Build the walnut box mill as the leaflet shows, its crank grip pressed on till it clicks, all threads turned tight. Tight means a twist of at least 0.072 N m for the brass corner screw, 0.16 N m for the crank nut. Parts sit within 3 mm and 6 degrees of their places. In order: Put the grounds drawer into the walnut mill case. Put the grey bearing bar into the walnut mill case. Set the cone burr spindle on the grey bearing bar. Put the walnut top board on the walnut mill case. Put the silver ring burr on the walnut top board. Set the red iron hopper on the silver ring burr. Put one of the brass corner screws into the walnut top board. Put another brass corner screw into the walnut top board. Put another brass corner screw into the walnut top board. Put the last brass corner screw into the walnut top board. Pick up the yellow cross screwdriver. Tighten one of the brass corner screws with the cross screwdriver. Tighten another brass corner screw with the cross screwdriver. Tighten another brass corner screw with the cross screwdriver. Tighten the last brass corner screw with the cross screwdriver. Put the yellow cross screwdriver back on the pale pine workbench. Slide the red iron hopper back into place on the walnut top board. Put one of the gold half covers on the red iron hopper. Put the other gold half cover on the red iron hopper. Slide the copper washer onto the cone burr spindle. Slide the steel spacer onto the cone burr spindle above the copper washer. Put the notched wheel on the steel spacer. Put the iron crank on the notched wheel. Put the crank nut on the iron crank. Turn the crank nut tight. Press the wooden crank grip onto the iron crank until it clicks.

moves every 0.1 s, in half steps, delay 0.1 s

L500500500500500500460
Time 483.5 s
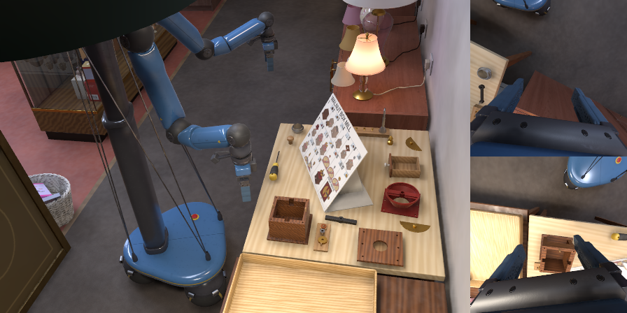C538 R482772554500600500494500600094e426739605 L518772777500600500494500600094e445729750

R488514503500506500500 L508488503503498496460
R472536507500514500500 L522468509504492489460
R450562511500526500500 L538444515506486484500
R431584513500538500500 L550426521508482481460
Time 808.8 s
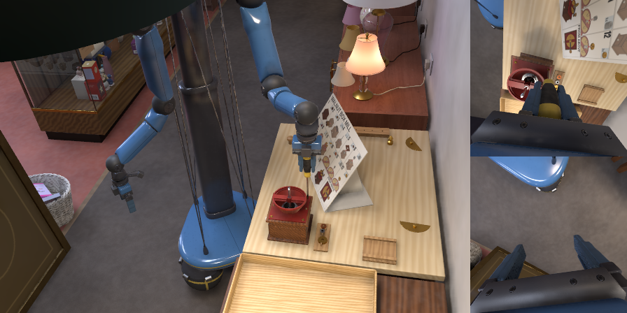C538 R348848631500600500552500415094e405744665 L537766568500600499600500502030e516726643

L500502500500382502500
L500500500500382500500
L500500500500382500500
L500500500500382502500
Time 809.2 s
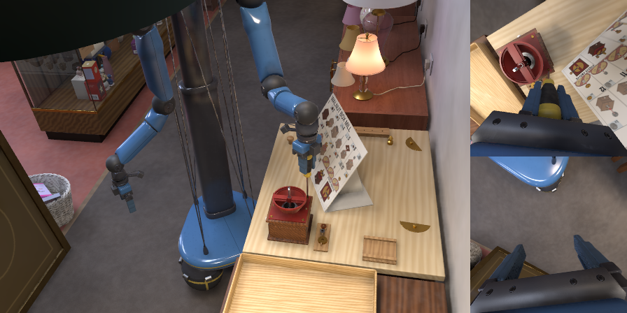C538 R348848631500600500552500415094e405744665 L537766567500600499561500579030e516726643

L500500500500384502500
L500500502500384500500
L498500502500382500500
L498502500500384500500
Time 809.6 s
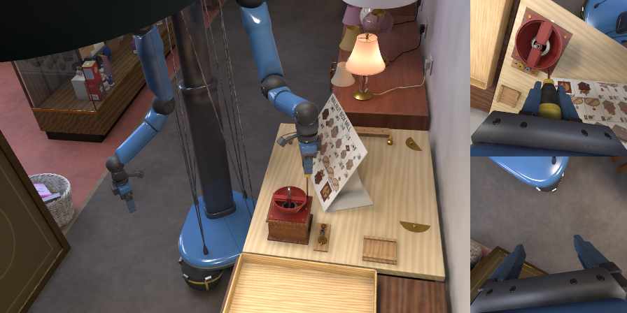C538 R348848631500600500552500415094e405744665 L537766568500600499476501597030e516726643

L500502500500394500500
L500502500500412500500
L500506500500448500500
L500512500
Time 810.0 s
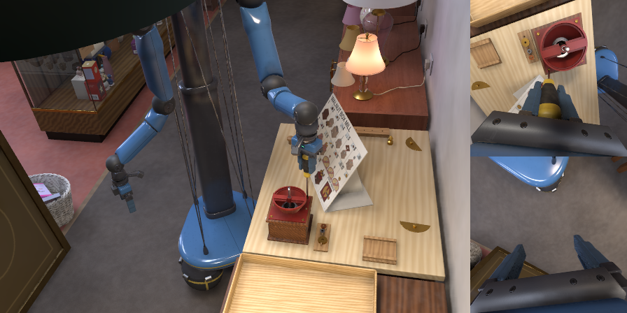C538 R348848631500600500552500415094e405744665 L537767567500600500418501557030e516726643

hold
hold
hold
L500510500500538502500
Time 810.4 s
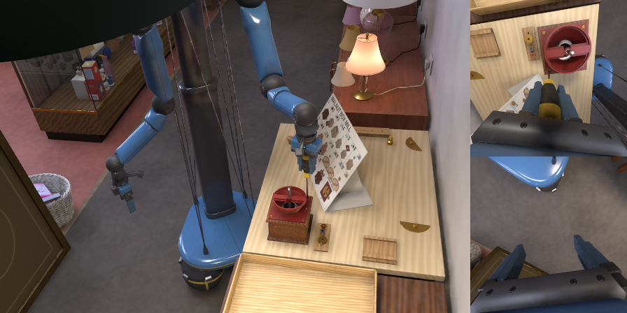C538 R348848631500600500552500415094e405744665 L537767567501600499416501554030e516726643

L500510500500578500500
L500510502500592500500
L500510502500592500500
L500510500500592500500
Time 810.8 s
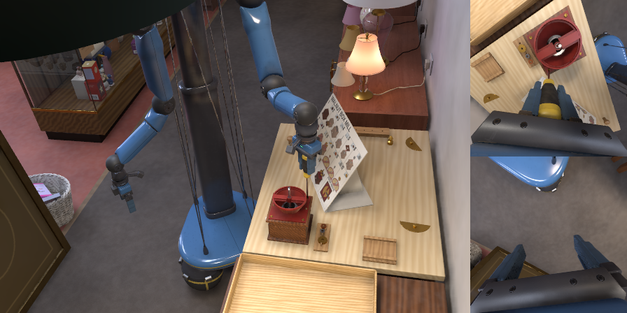C538 R348848631500600500552500415094e405744665 L537767567500600499456501590030e516726643

L500510500502594500500
L500510500502594500500
L500510502500592500500
L500510502500592500500
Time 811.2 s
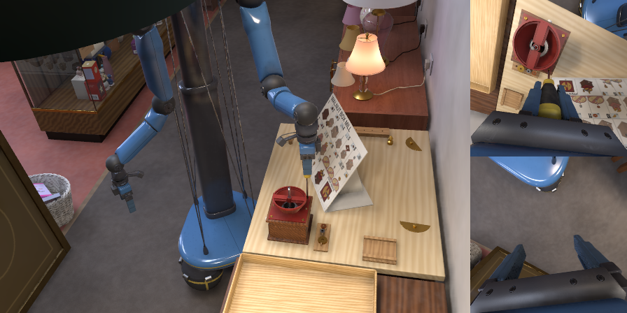C538 R348848631500600500552500415094e405744665 L537767567500600499523501597030e516726643

L500510502502594500500
L500508502502594500500
L500508502502592500500
L500508502502592500500
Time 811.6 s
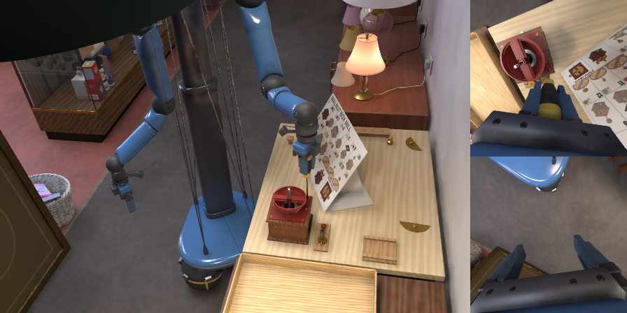C538 R348848631500600500552500415094e405744665 L537767567500600499580501560030e516726643

L500508502500594498500
L500508502500594498500
L502508502502592498500
L502508500502594500500
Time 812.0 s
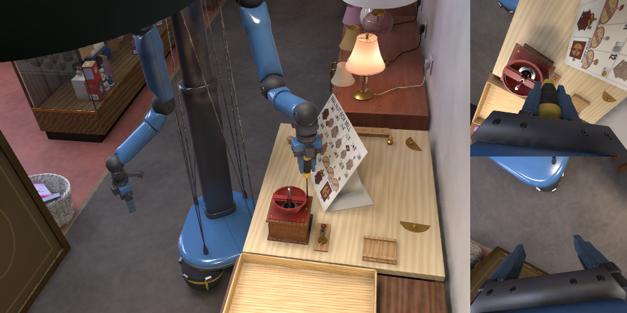C538 R348848631500600500552500415094e405744665 L537767567500600499600500495030e516726643

L502508502502594500500
L502508502500592498500
L500508502500592498500
L502508502500594498500
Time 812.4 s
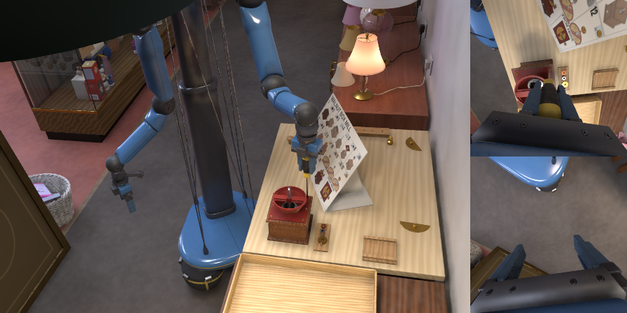C538 R348848631500600500552500415094e405744665 L537767567499600499574500433030e516726643

L502508500500596498500
L502508500500594498500
L502508500500590498500
L502502498500478500500
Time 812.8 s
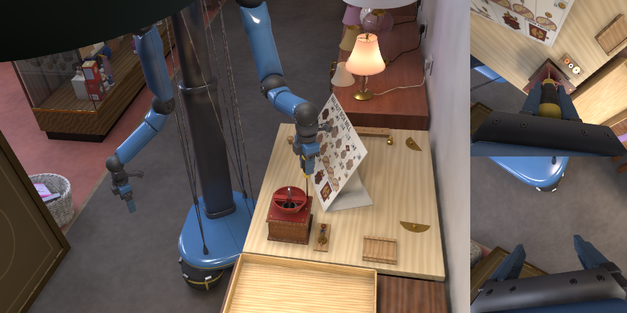C538 R348848631500600500552500415094e405744665 L537767568500600499516499401030e517726643

hold
hold
L500502500
hold
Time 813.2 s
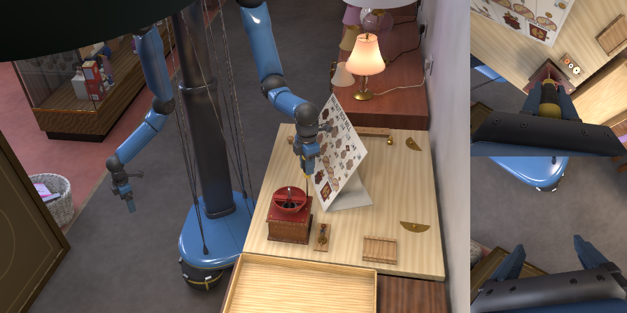C538 R348848631500600500552500415094e405744665 L537767567499600500532500405030e517726643

L500498500
L502490500
L502482498500490500500
L505478493500464500500
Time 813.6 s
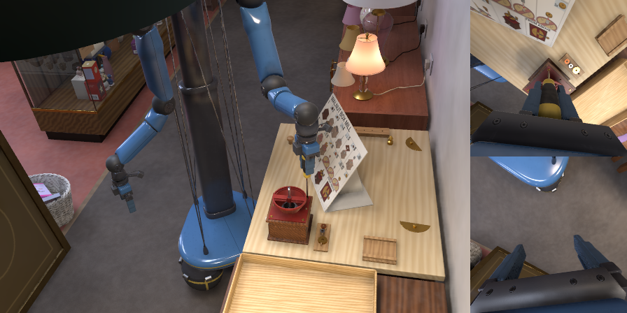C538 R348848631500600500552500415094e405744665 L537767567499600500533500406030e517726643

L511480484500434498500
L517480472499406496500
L519480460499390494500
L517482448499384496500
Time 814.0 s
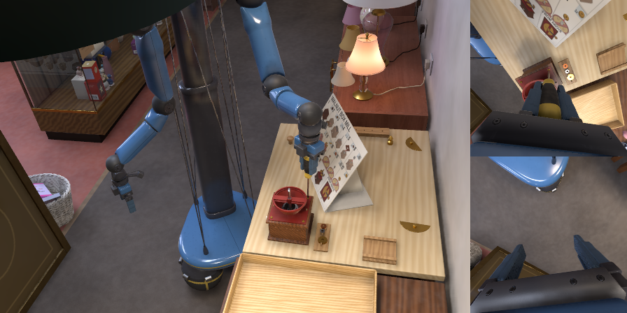C538 R348848631500600500552500414094e405744665 L539765563498600500577502437030e519721637

L509478439500382498500
L493486440498384498500
L482506444500386500500
L471514450500388500500
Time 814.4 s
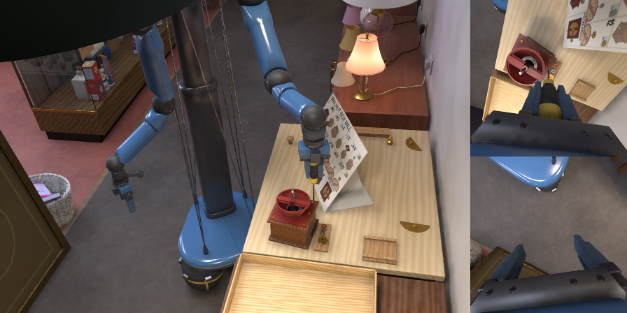C538 R348848631500600500552500415094e405744665 L540762550500600499598500520030e519709626

L468510457500388500500
L466508468498388500500
L469508477498394500500
L477506488498416502500
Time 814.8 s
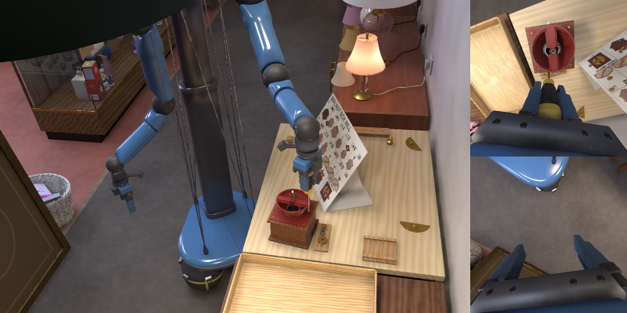C538 R348848631500600500552500415094e405744665 L533764541501600500550500587030e516701620

L489502494500442500500
L496502499500470500500
hold
hold
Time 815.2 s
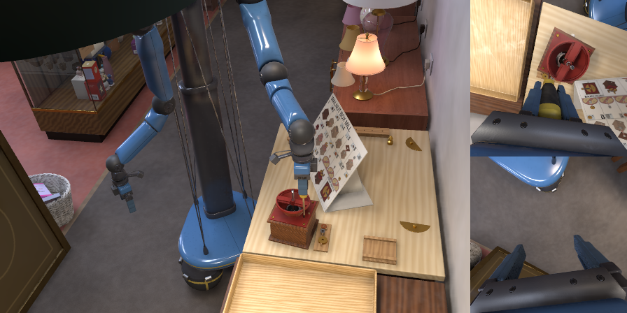C538 R348848631500600500552500415094e405744665 L530764540501600499516501599030e516700619

L500500498
L498504488
L496506476
L496506476500498500500
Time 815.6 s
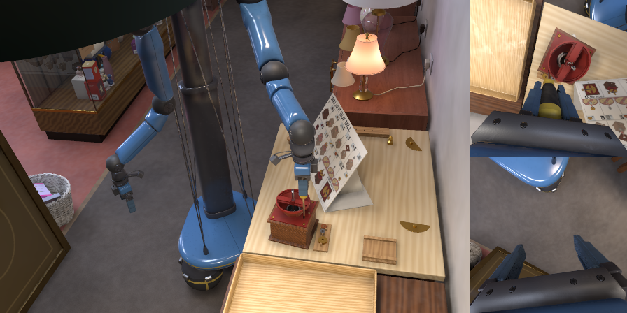C538 R348848631500600500552500415094e405744665 L530765538500600500516500599030e516693615

L498502486
L499500496500500500500e501462486
hold
hold
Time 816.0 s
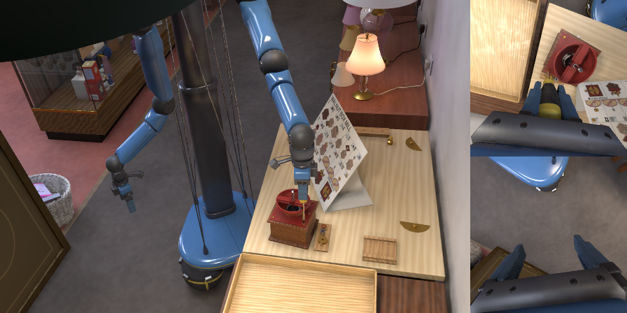C538 R348848631500600500552500415094e405744665 L530766535500600500515500599030e516683611

hold
hold
L500496500498508500500
L500492502498516498500
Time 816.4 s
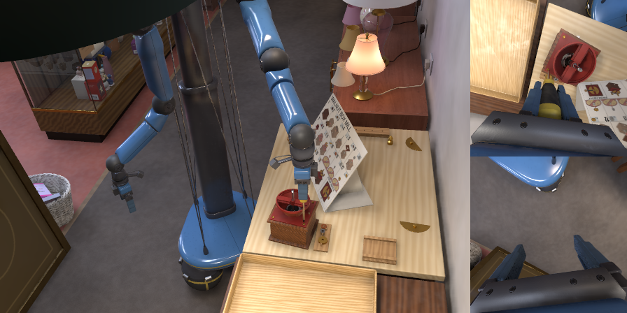C538 R348848631500600500552500415094e405744665 L530765535500600499516501599030e516687612

L501494506496522499500
L499496504496524499500
L499504504498520498500
L500504500498512500500
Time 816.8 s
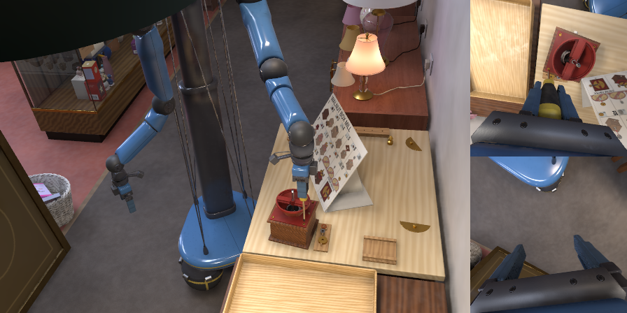C538 R348848631500600500552500415094e405744665 L530764536501600496532503595030e515696616

L500504500498506500500
hold
hold
hold
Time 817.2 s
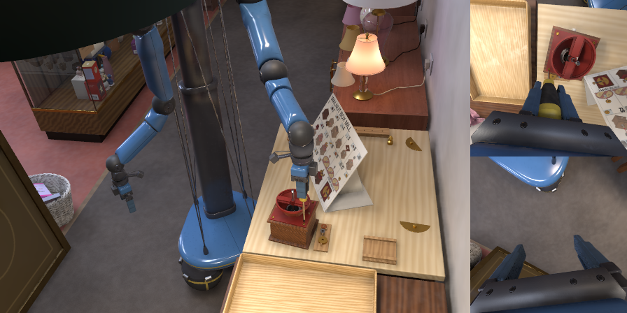C538 R348848631500600500552500415094e405744665 L530765536501600495536504593030e516697617

hold
hold
L500504500
L500508500
L500512500
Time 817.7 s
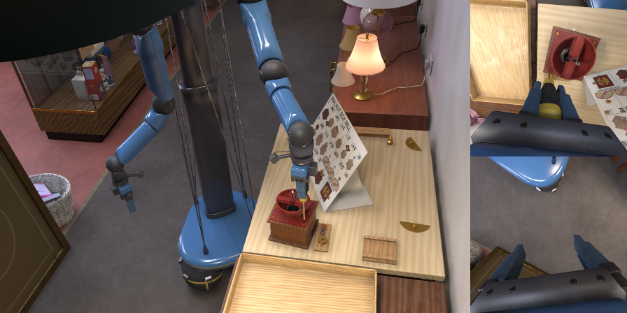C538 R348848631500600500552500415094e405744665 L530766536501600495536504593030e516697617

L500512500
L500508502
hold
hold
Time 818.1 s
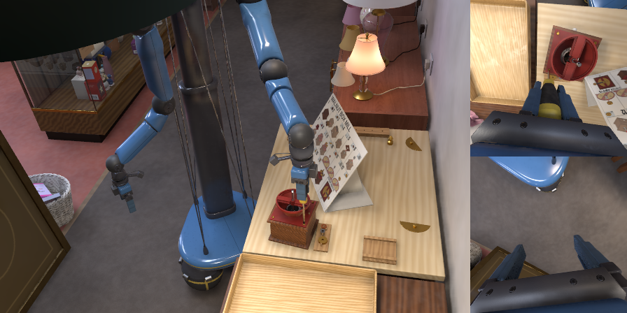C538 R348848631500600500552500415094e405744665 L530767536501600495536504593030e516696617

hold
L500504500500518498500
L500504500502538498500
L500504500502544498500
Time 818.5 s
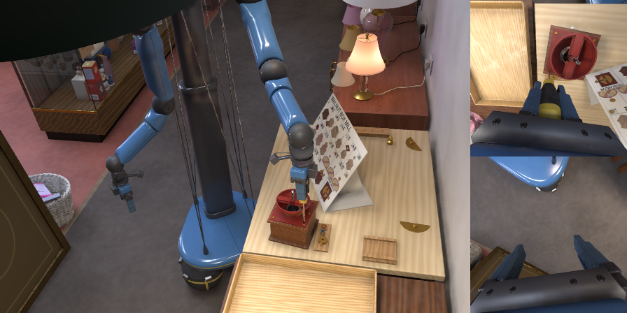C538 R348848631500600500552500415094e405744665 L530767536501600495548504588030e516696616

L500504500500546498500
L500502500500496500500
hold
hold
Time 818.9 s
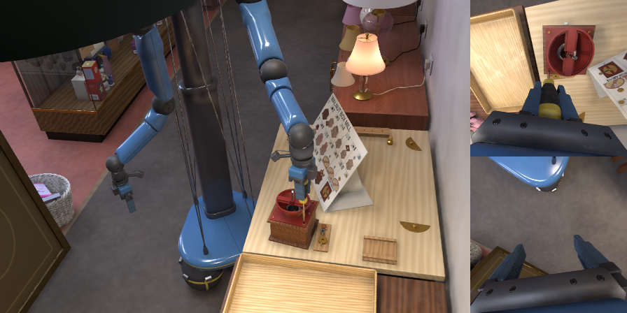C538 R348848631500600500552500415094e405744665 L530767536501600496553503585030e516696616

hold
hold
L500488500
L504472497
L517458495500498500500
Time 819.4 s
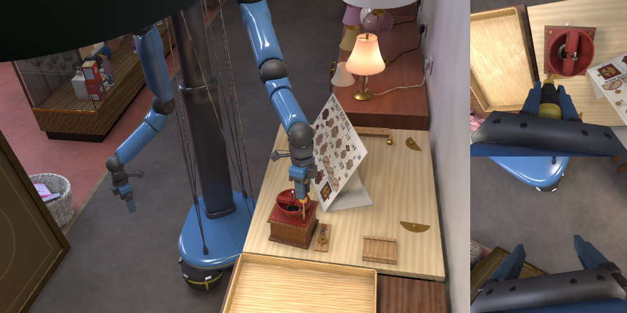C538 R348848631500600500552500415094e405744665 L530764536501600495553503585030e516696617

L536448496500494500500
L564452503498488500500
L590462512498484500500
L602476524498482500500
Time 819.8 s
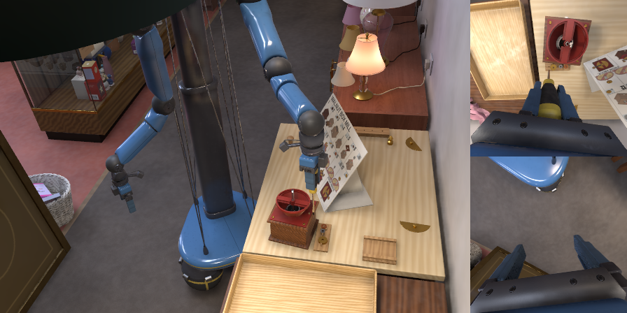C538 R348848631500600500552500415094e405744665 L543754536501600495546504589030e522694617

L605486532498480500500
L601496541500480500500
L599498543498480498500
L596502548498480498500
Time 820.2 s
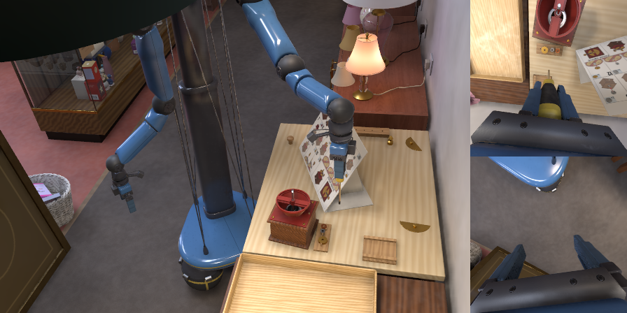C538 R348848631500600500552500415094e405744665 L566752544502600493532506595030e533696622

L593506552500480500500
L592508557500480500500
L590508561498480498500
L587512566498480498500
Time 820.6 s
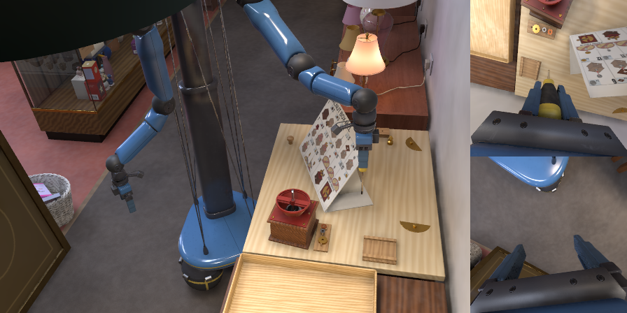C538 R348848631500600500552500415094e405744665 L586754557503600493517507598030e543700629

L584512570498480498500
L580512573500480498500
L577514576500480500500
L571516579498480500500
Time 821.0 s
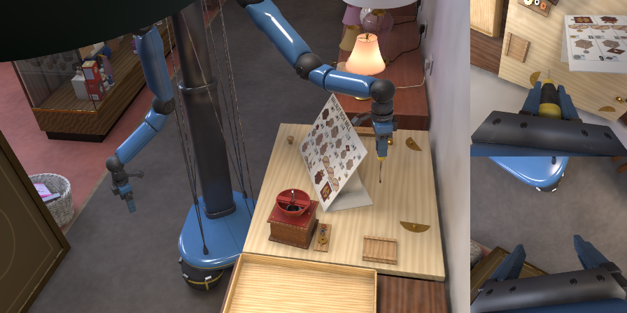C538 R348848631500600500552500415094e405744665 L604756573504600492501508600030e550704638

L570516581498480498500
L566518584500480498500
L562518586500480498500
L557518591500478498500
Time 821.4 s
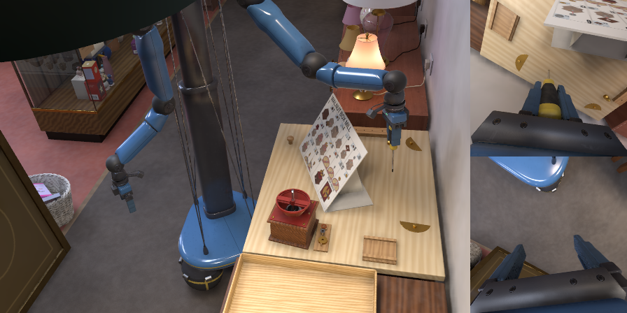C538 R348848631500600500552500415094e405744665 L619760591507599492486509599030e555710649

L554518594498478498500
L548520595498480500500
L544520596500480500500
L540520598500480498500
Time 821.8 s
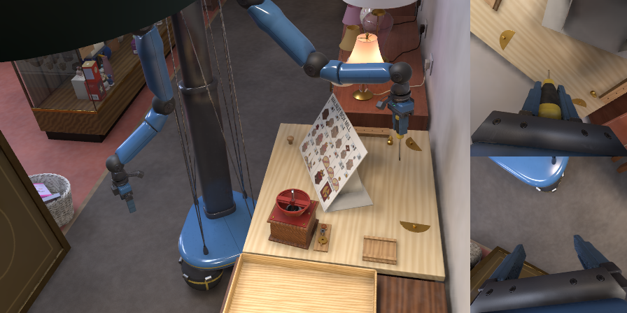C538 R348848631500600500552500415094e405744665 L630764612508599492470510595030e558715660

L536520599500478498500
L531520602500478498500
L525522603500480498500
L521524604500480498500
